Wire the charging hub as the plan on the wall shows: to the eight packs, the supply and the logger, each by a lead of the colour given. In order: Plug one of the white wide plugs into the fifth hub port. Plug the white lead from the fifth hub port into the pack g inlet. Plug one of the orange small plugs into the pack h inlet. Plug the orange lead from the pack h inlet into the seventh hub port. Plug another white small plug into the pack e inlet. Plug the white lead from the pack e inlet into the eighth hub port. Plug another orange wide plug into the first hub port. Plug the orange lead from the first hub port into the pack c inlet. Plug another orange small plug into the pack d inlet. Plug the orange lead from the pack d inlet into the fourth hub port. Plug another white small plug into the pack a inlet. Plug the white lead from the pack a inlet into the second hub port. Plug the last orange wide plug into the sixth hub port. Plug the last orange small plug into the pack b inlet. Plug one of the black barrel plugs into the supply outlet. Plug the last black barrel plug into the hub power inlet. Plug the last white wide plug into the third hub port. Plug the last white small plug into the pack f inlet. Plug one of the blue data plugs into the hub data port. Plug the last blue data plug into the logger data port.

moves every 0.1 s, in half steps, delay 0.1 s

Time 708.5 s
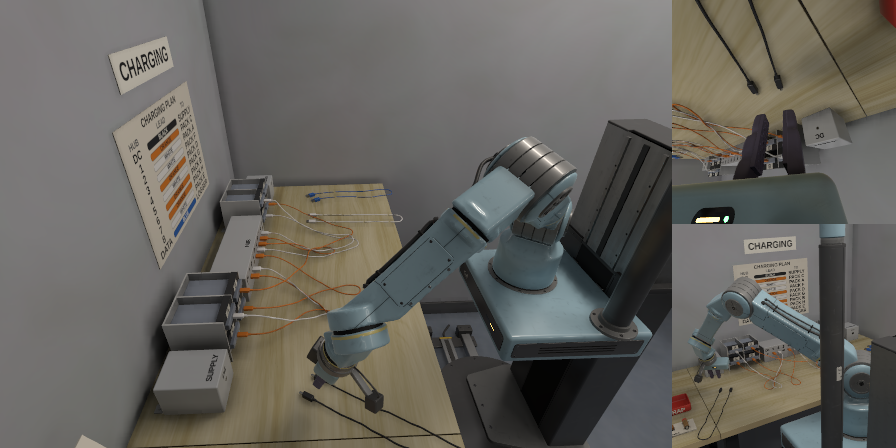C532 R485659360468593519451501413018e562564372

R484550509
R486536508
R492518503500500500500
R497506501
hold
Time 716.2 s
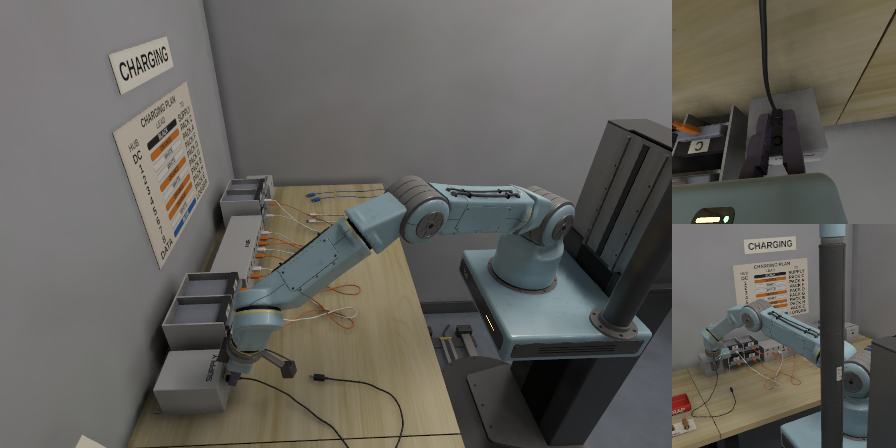C532 R443666368464593500501501400014e530586395

hold
R507484498
R515468499500500500504
R533468502499502502500
R552480505500506500500
R574490507500508500500
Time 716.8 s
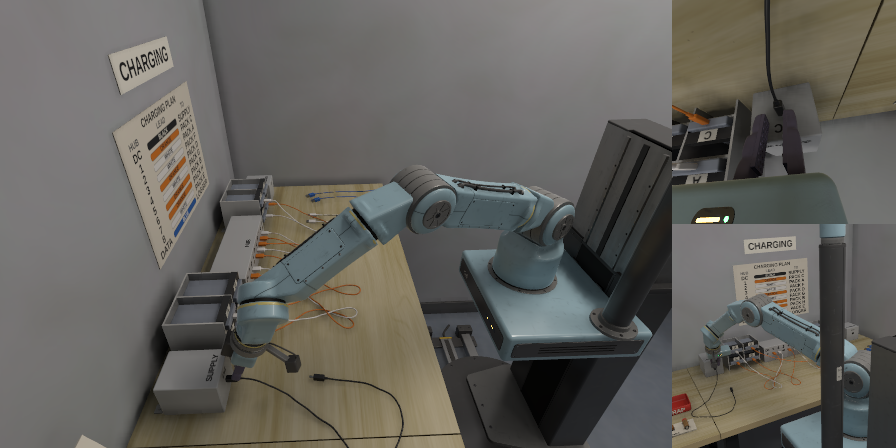C532 R446662368464593500501500400018e533579395

R589496508500508500500
R595500510500510500500
R595500510502512501500
R595500510502512501500
R593500510500510500500
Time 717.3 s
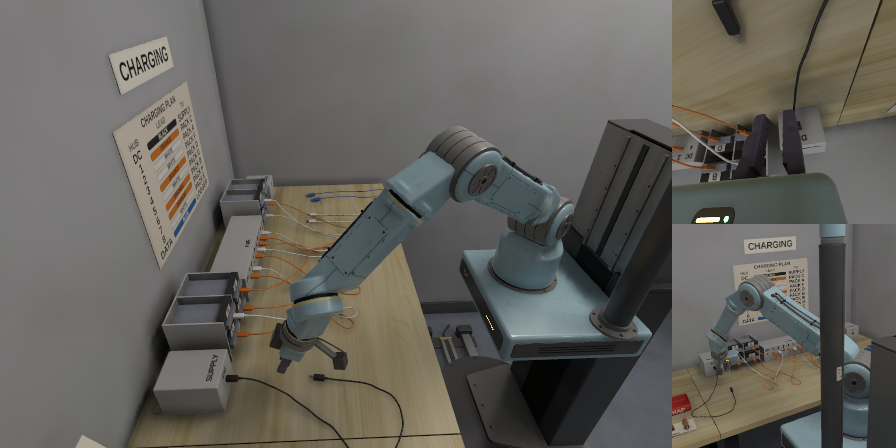C532 R470660370463593504492501400018e548561390

R588506510501510498500
R574512509501508498500
R541522505
R509528504500502500500
R495522502
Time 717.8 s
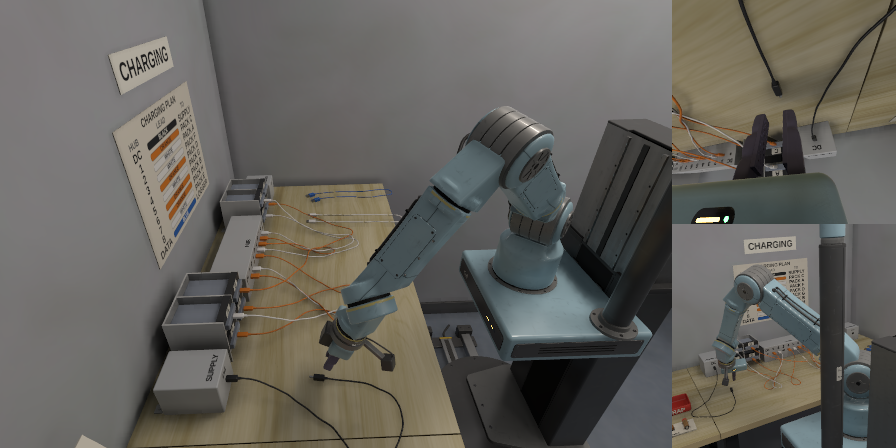C532 R490663373463593506484500401018e560553384

hold
hold
hold
R494512500502496501500
R489526502502494501500
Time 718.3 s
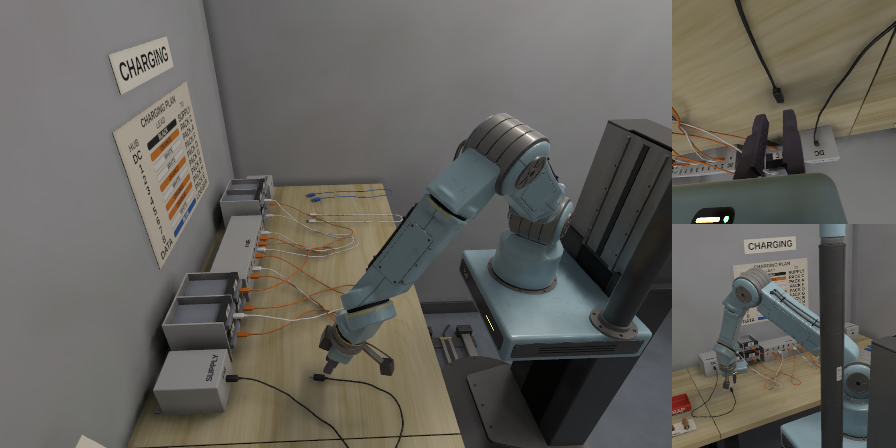C532 R490665373463593507484501401018e559555383

R486534503
R486534503
R487534501
R487530501
R494518504
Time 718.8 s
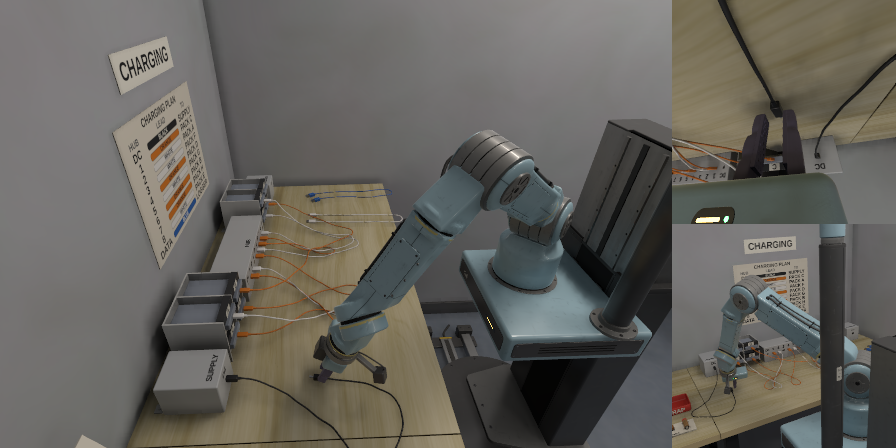C532 R486674374463593506486501401018e554562382

R499506504
hold
hold
R500500500500500500482
hold
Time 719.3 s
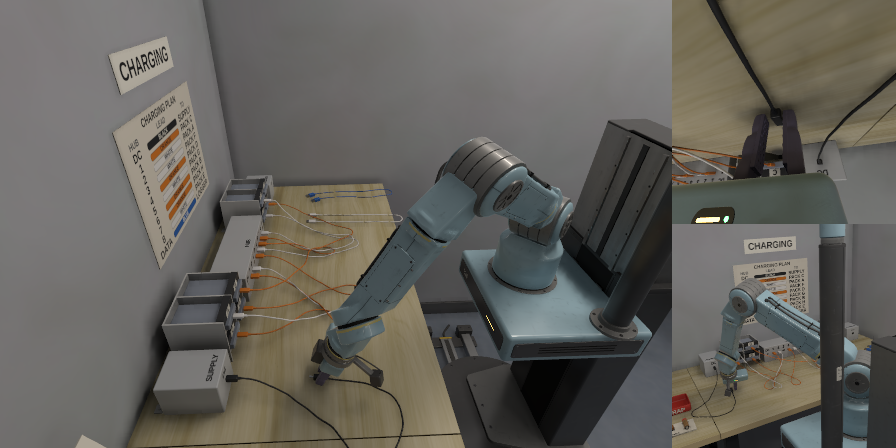C532 R485676374463593506486501401017e552564381

hold
hold
hold
hold
hold
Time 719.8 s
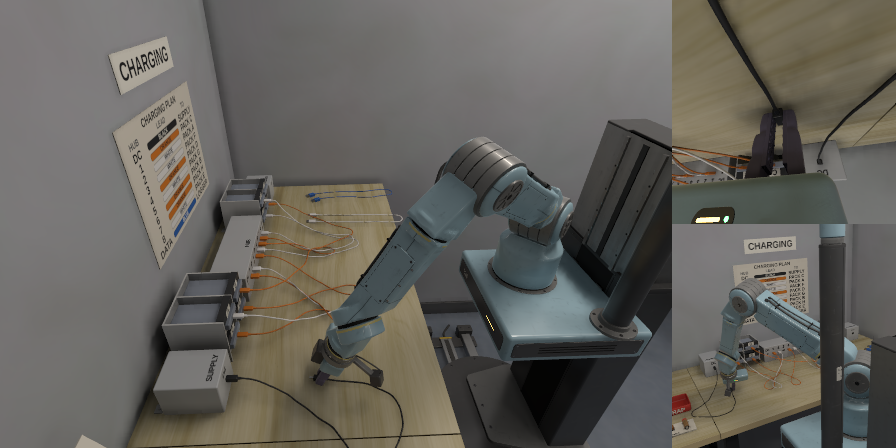C532 R485676374463593506486501401010e552564381

hold
R509480499
R518460498
R525438497
R527430495
R529424498
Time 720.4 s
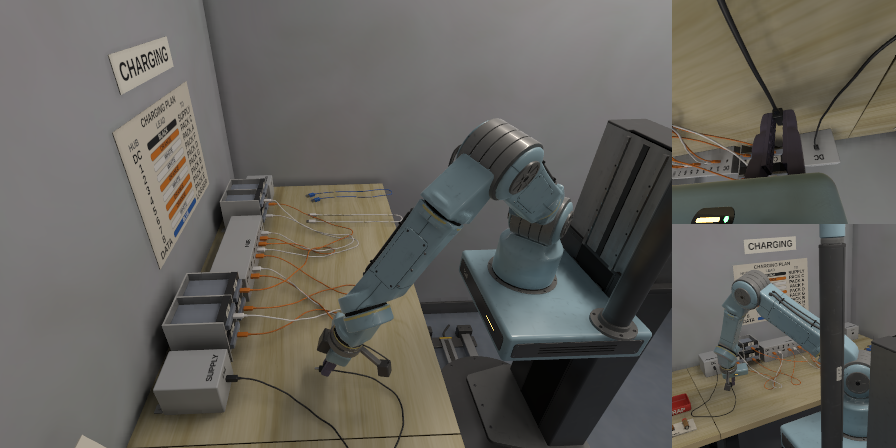C532 R490664373463593506486501401010e560554384

R522426509501500498500
R492452538501496498500
R463478569500494500500
R446498584498494499500
R446500586498494499500
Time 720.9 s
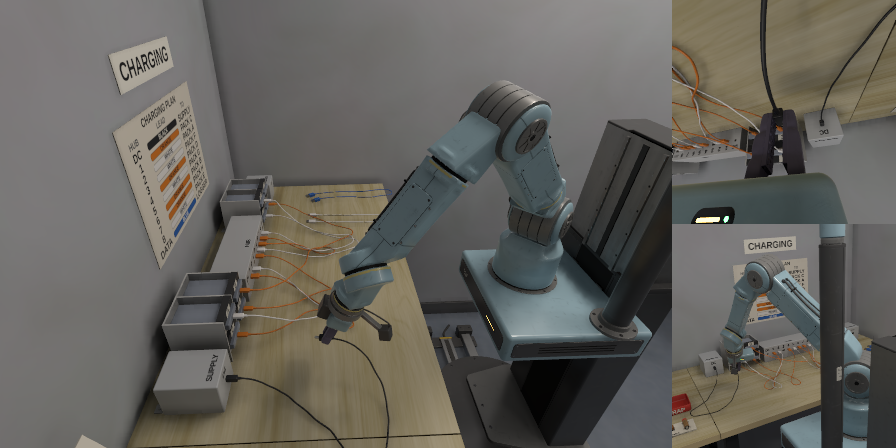C532 R486653386463593505490501401010e558546397

R446498586500494500500
R446498584500496500500
R444500586500496500500
R444502586500494500500
R446500584500494500500
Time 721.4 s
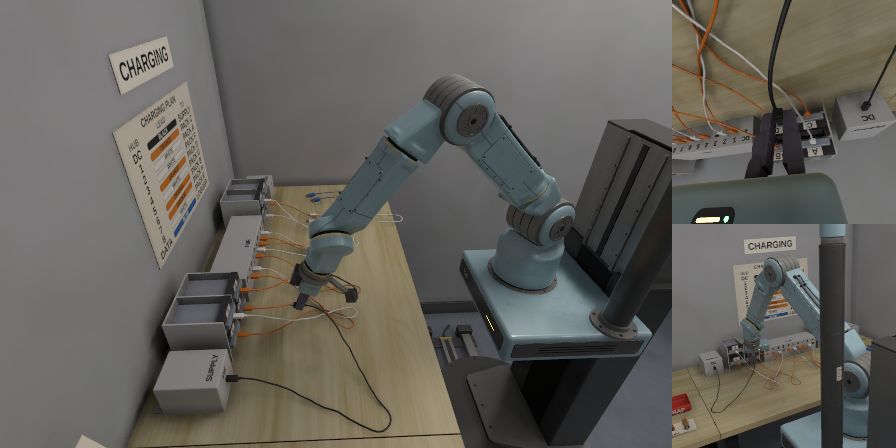C532 R473653407464593503494501400010e548547413

R446500586500494500500
R446500586500494500500
R446502584498494499500
R450504575
R455512562500496500500
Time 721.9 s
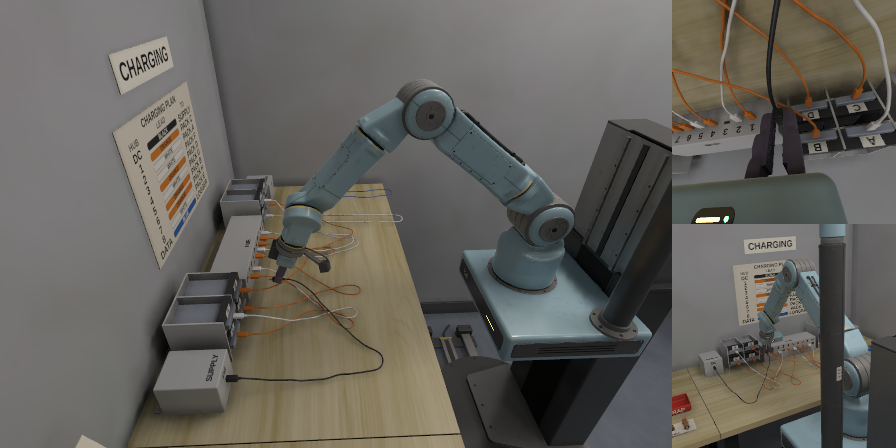C532 R457654432464593500500500400010e537554437

R465518536
R474522522
R480524512
R482526508
R481530504
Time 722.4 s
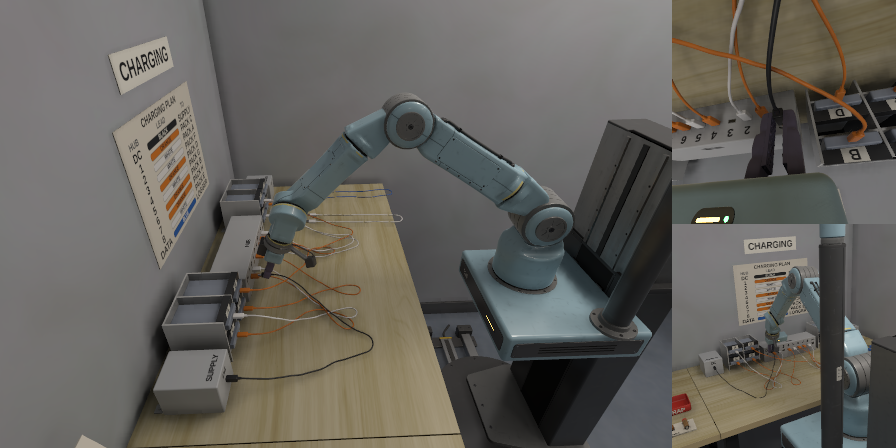C532 R450659438464593500502500400010e532560442

R482530502
R487526501
R487524499
R492516499
R498506499
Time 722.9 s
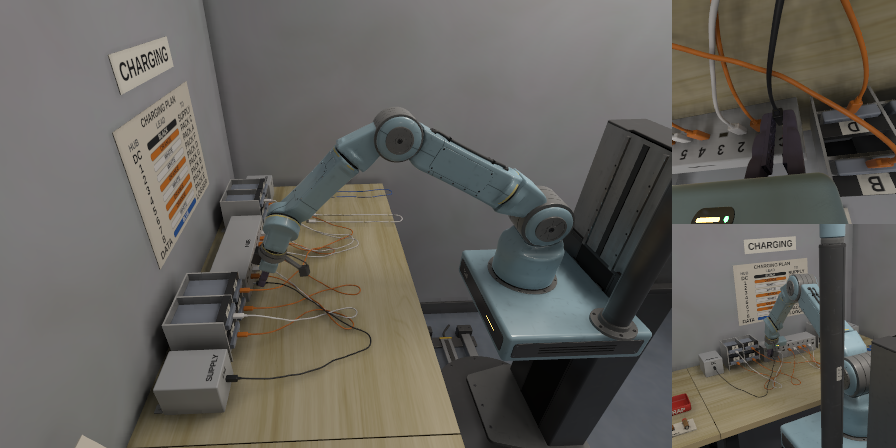C532 R446667439464593500502500400010e528568442

hold
hold
R500500500500498500500
R496500500499498502500
R492498499
R490500498
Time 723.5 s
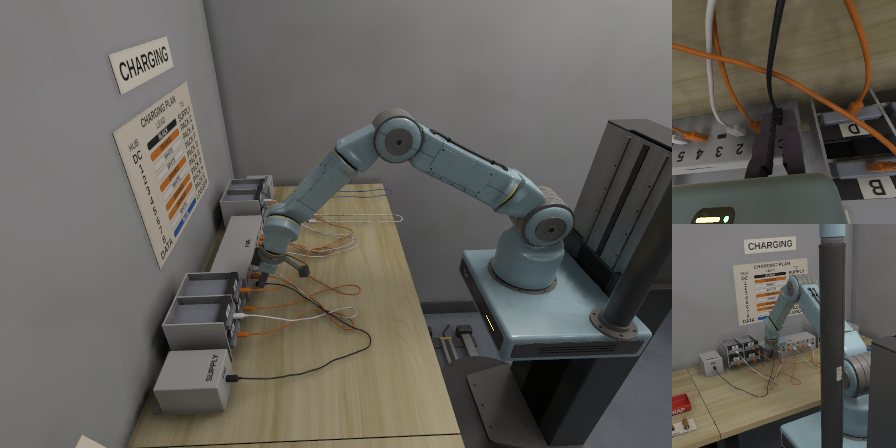C532 R445666439463593499503500400010e527568443

R490500498
R489500500
R489498500
R489500500
R487500499
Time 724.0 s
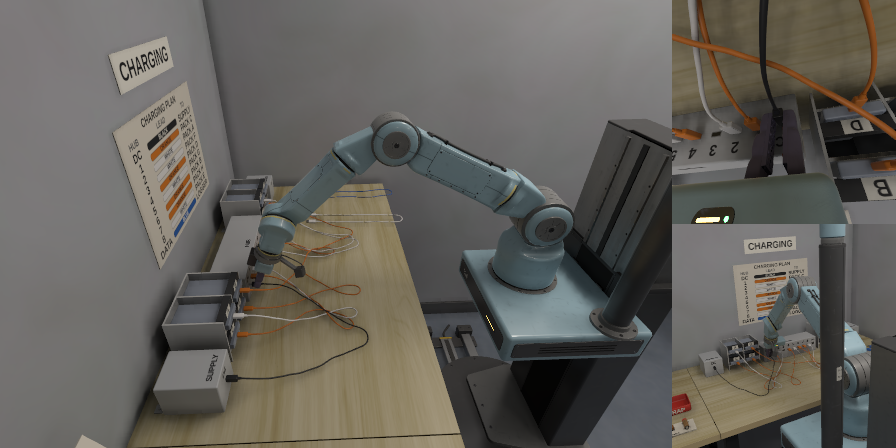C532 R443666438464593499503500400010e526570443

R485500499
R485500501
R485500501
R483500500
R487500499
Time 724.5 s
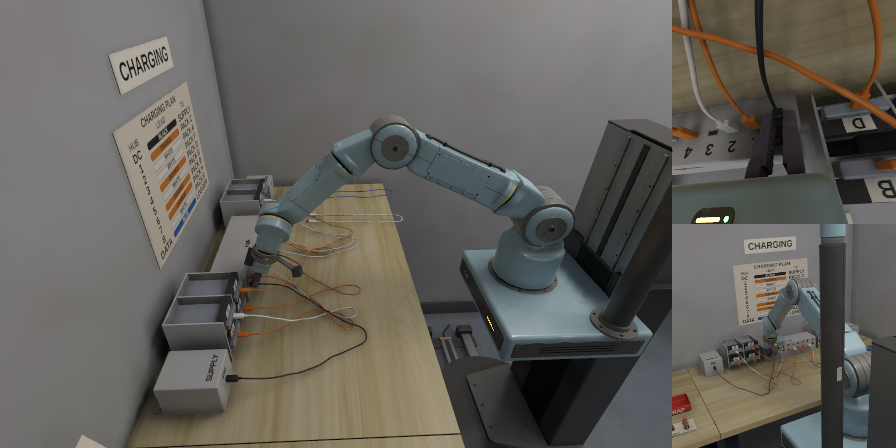C532 R441666438464593499502500400010e525572442

R487500499
R485500501
R483500500
R498502499500500500500
R498502499501500503500
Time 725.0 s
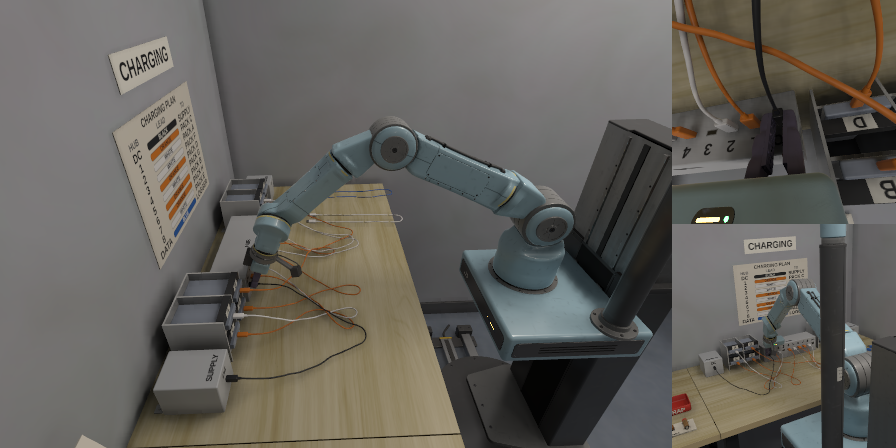C532 R441666438465594499502500400010e525572442

hold
hold
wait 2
R498500499499498502500
R500500500
hold
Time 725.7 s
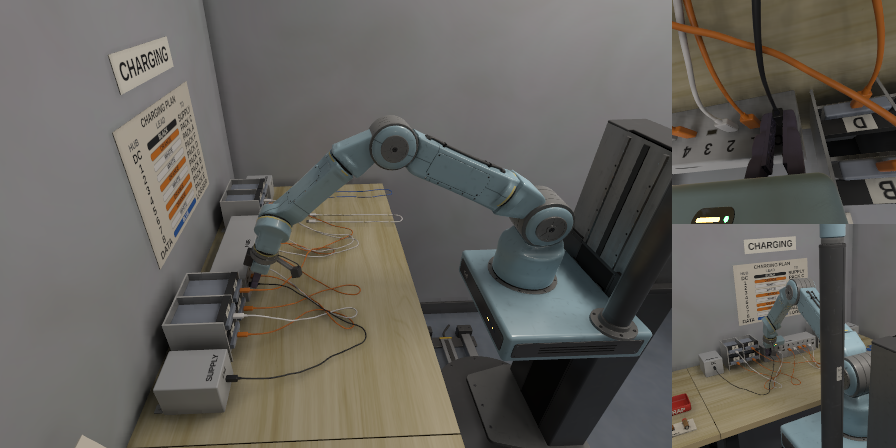C532 R441666438464593499502500400010e526571442

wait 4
R502500501
hold
hold
R503500499500500500510
R503500497500500500504
hold
hold
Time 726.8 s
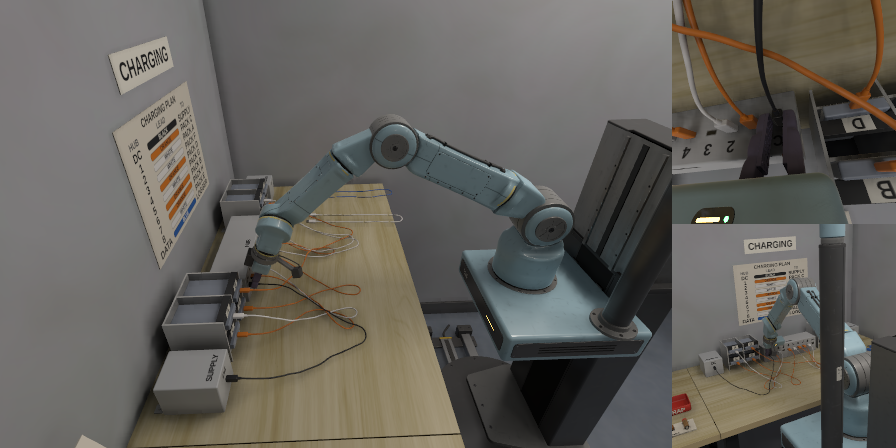C532 R441666438463593499503500400016e526571442

hold
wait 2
R506480500
R516462502500500500509
R526450516
R533454536500502500500
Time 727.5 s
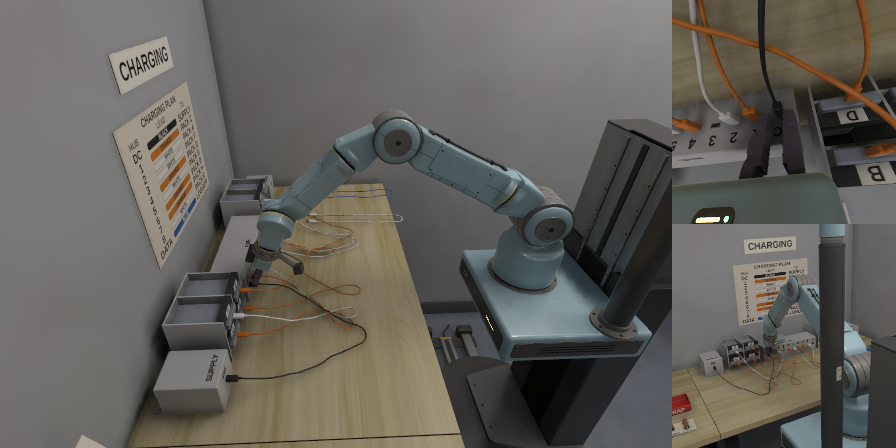C532 R443662438463593499503500400014e528567442

R539470566
R541490589
R539502599
R542500602500502500500
R541498601
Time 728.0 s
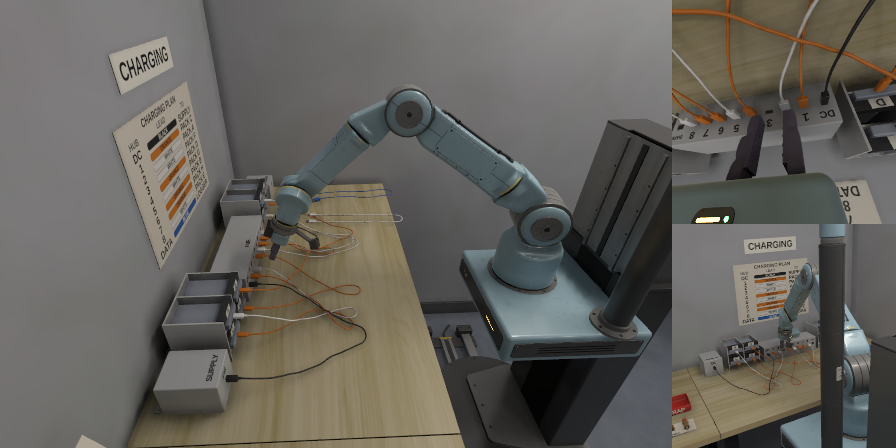C532 R454656457463593499502500400023e536557455

R541500601
R542502604501502498500
R541500599
R541500599498502499500
R541500601
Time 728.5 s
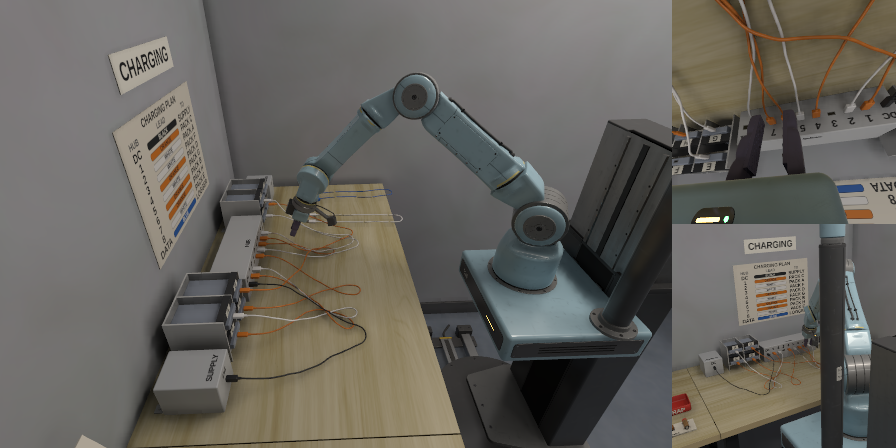C532 R466656487463593500500500400023e546555478

R542500602500502500500
R541500599
R542500602500502500500
R539502599
R537508593500502500500
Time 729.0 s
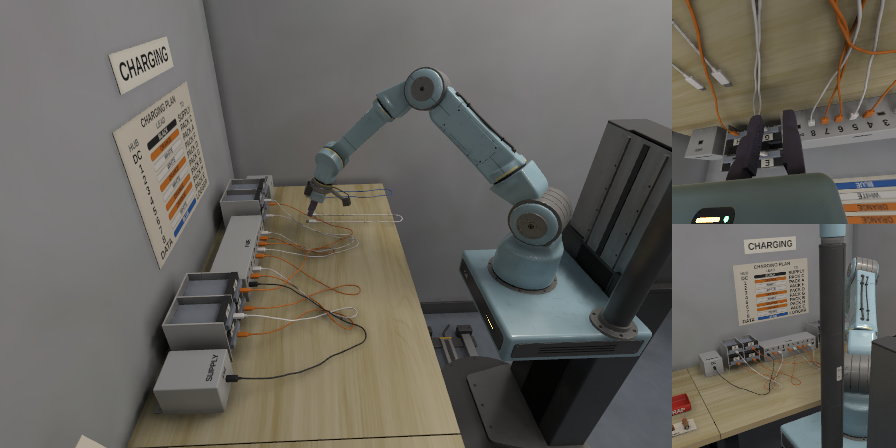C532 R476656512463593500499500400023e555556493

R530514584
R512526552500502500500
R496532522
R492522503
hold
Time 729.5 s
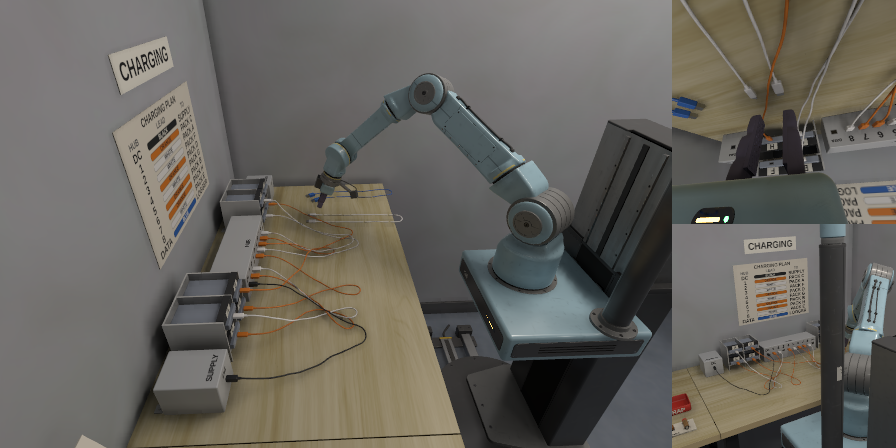C532 R482661529463593500497499400023e559564504

R500500500
hold
R496502499
R485500494
R472502489
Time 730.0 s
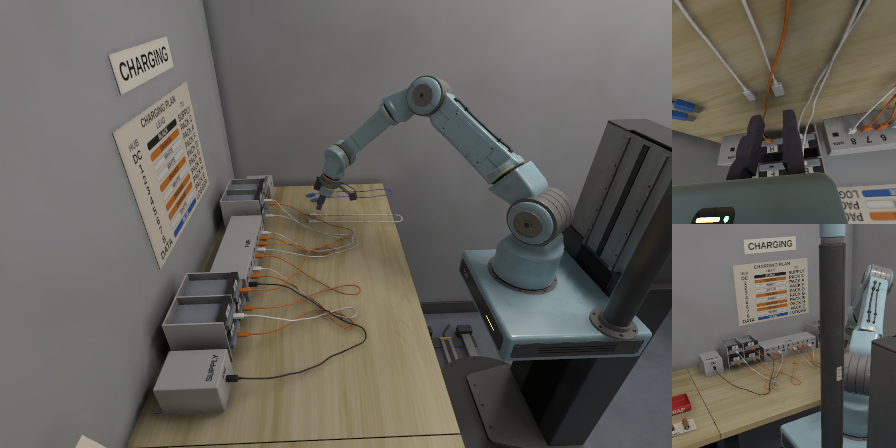C532 R481662529463593501497500400023e558564504

R468512490
R473522492
R477532498
R481538499
R483540500
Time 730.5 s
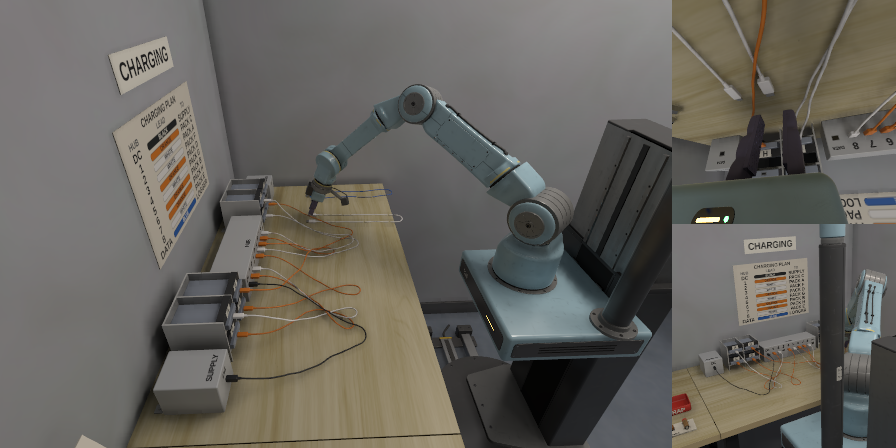C532 R474666527463593501497500400023e553570503

R485536501502500501500
R493524508
R499514515
R499514513
R497518503
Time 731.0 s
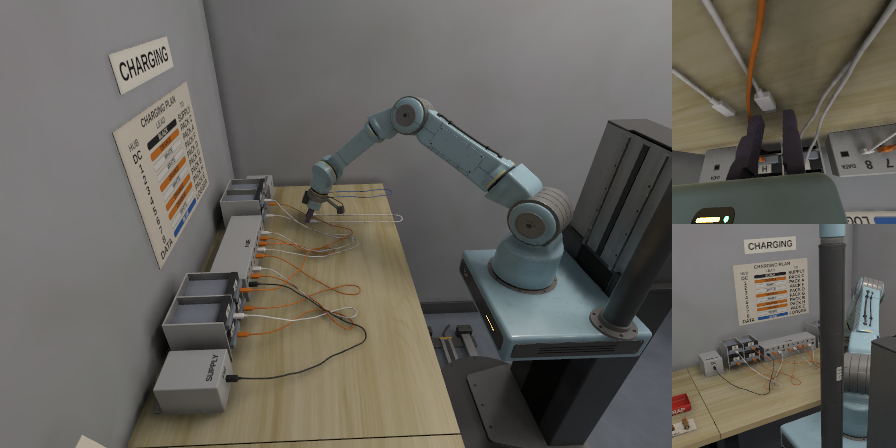C532 R471674529463593501497500400023e549577504

R503512499
R515506499
R522500500
R520500499
R510500502
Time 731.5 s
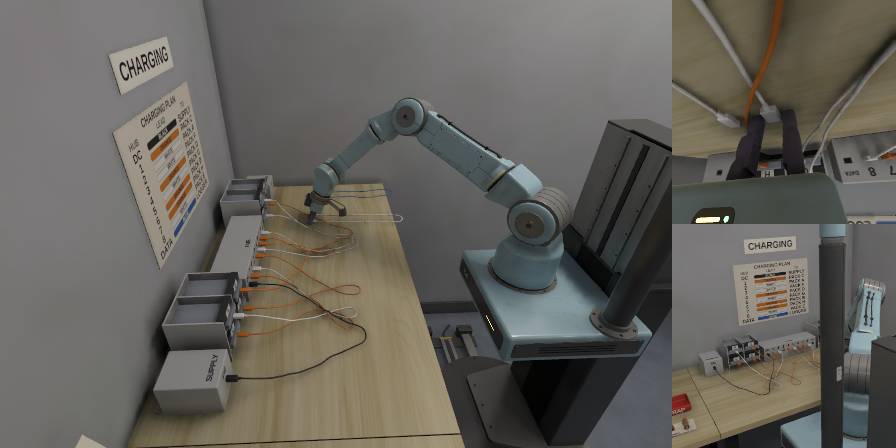C532 R473677529463593501497500400023e550577505

R504502506
hold
hold
hold
R499502502500500500477
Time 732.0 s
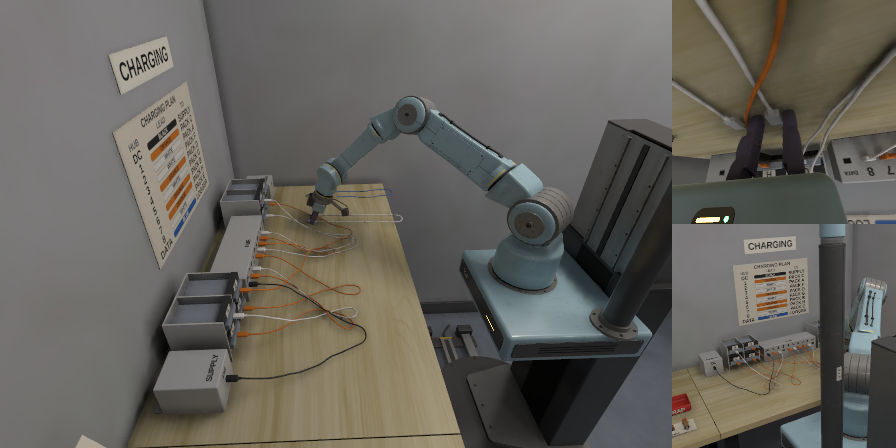C532 R475677530463593501497500400023e551577506

hold
hold
hold
hold
hold
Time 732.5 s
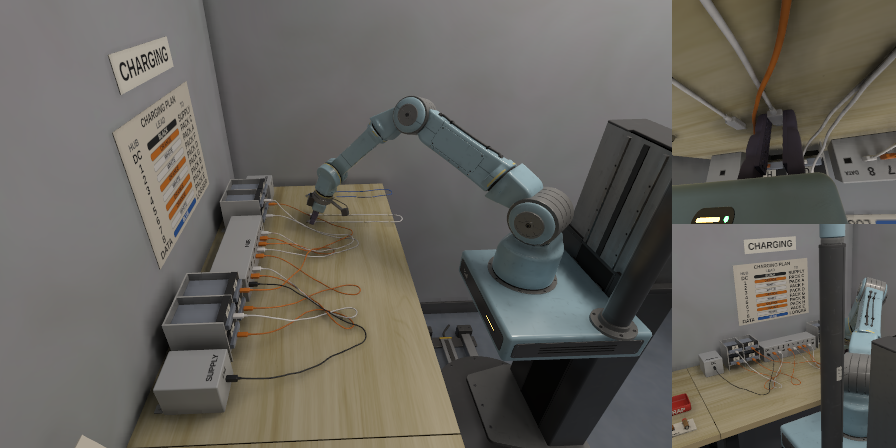C532 R475677530463593501497500400014e551577506

hold
hold
R483496500
R471490497
R480472490
R505454487
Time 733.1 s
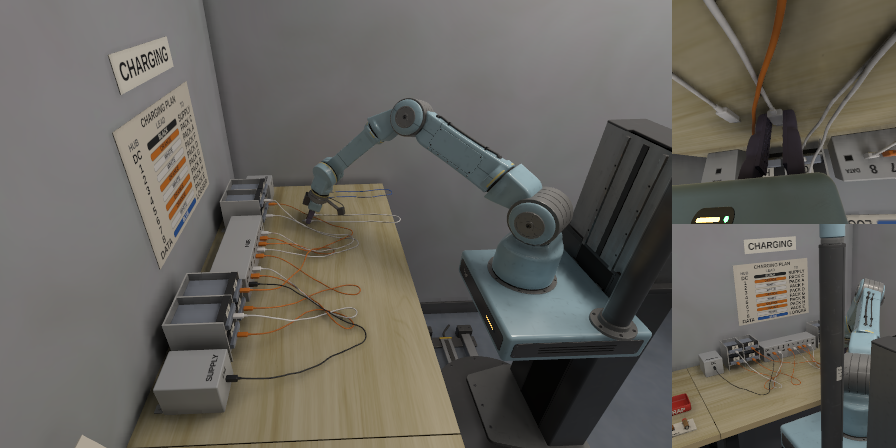C532 R471675530463593501498500400014e549578505

R521432489
R528430487
R511444461
R486468430
R467488408501498498500
